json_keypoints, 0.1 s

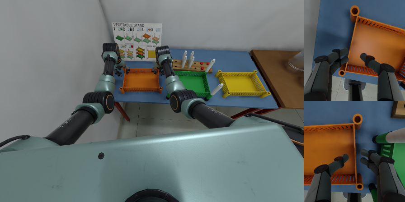R 673 -122 100, 23 0 -97, -9 -100 -2, 28, tips 0 -23 145, 12 22 146, -12 22 147. L 679 151 122, 16 -3 -99, 9 -100 5, 28, tips 0 23 145, 12 -22 147, -12 -22 147. Base. Camera 118 -7 724, 45 -5 -89, -11 -99 0
{"right": {"points": [645.1, -122.0, 216.9, 674.8, -98.5, 100.6, 670.7, -145.9, 99.7], "thumb": [0.0, -22.8, 145.3], "index": [11.5, 22.0, 146.5], "middle": [-11.5, 21.8, 146.8]}, "left": {"points": [659.9, 155.4, 240.6, 681.5, 127.4, 123.5, 677.4, 175.1, 121.1], "thumb": [0.0, 23.2, 145.4], "index": [11.5, -22.2, 146.5], "middle": [-11.5, -21.6, 146.8]}, "base": [0.0, 0.0, 0.000]}

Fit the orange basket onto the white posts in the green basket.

{"right": {"points": [645.5, -121.3, 217.7, 675.4, -97.9, 101.4, 670.8, -145.6, 100.5], "thumb": [0.0, -23.1, 145.3], "index": [11.5, 22.2, 146.9], "middle": [-11.5, 21.9, 146.9]}, "left": {"points": [655.2, 167.8, 220.5, 677.8, 139.6, 103.5, 681.3, 187.8, 102.6], "thumb": [0.0, 23.3, 146.0], "index": [11.5, -22.5, 146.6], "middle": [-11.5, -21.9, 146.9]}, "base": [-0.1, 0.1, 0.000]}
